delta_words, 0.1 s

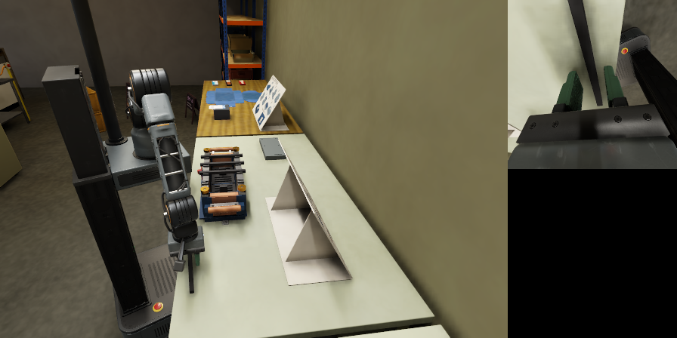R -182 647 556, 0 100 0, -97 0 -24, 35. Base. Camera 682, 1 51 86, 100 -2 0

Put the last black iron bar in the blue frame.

R down 15 away 1 B500500500
